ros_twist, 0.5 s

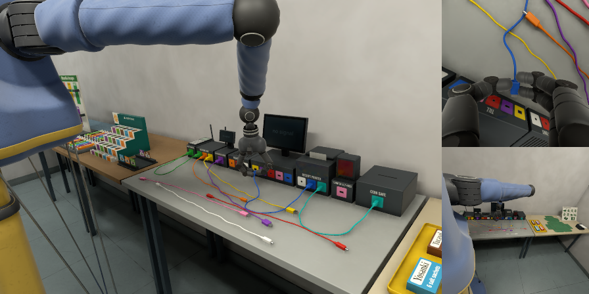R 631 -540 64, 9 2 -100, -32 95 0, 7, tips 0 -17 158, 15 10 159, -15 16 160. Base. Camera -368 -1119 570, 77 56 -31, 57 -82 -9

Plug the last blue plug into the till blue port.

twist: {linear: {x: 0.028, y: -0.161, z: -0.039}, angular: {x: 0.01, y: 0.00, z: -0.84}}
gripper: {position: 0.000}
thumb: {thumb_x: 0.000, thumb_y: 0.000, thumb_z: 0.000}
index: {index_x: 0.000, index_y: 0.000, index_z: 0.000}
middle: {middle_x: 0.000, middle_y: 0.000, middle_z: 0.000}
cmd_vel: {linear: {x: 0.000, y: 0.000}, angular: {z: 0.002}}
